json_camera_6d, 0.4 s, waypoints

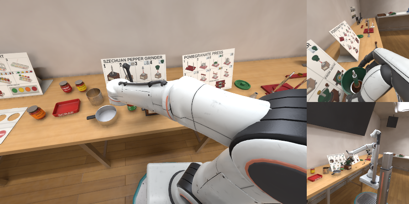R 3 -59 681, -3 1 100, 100 -3 3, 64, tips 21 8 177, 22 126 178, 9 61 93, -14 58 83, -30 59 75. Base. Head -1 48. Camera 1426, 0 -67 -74
{"arm": {"position": [0.003, -0.059, 0.681], "rotation": [-0.035, -0.999, 0.011, 0.999, -0.035, 0.035], "gripper": 0.064, "thumb": [0.021, 0.008, 0.177], "index": [0.022, 0.126, 0.178], "middle": [0.009, 0.061, 0.093], "ring": [-0.014, 0.058, 0.083], "little": [-0.030, 0.059, 0.075]}, "base": [0.000, 0.000, 0.000], "head": [-0.017, 0.839]}

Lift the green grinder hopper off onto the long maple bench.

{"arm": {"position": [0.003, -0.090, 0.647], "rotation": [-0.036, -0.999, 0.010, 0.999, -0.036, 0.035], "gripper": 0.049, "thumb": [0.023, 0.035, 0.175], "index": [0.023, 0.102, 0.178], "middle": [0.009, 0.063, 0.089], "ring": [-0.015, 0.060, 0.079], "little": [-0.030, 0.059, 0.073]}, "base": [0.000, 0.000, 0.000], "head": [-0.017, 0.839]}
